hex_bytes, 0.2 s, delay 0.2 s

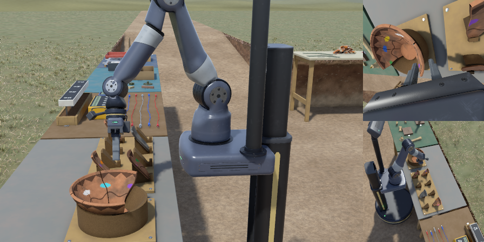R -209 477 1202, 3 93 -37, -12 37 92, 30. Base. Camera 623, 0 29 96, 100 0 0

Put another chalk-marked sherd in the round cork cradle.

86C8A879A73E7245E7BA7800800800
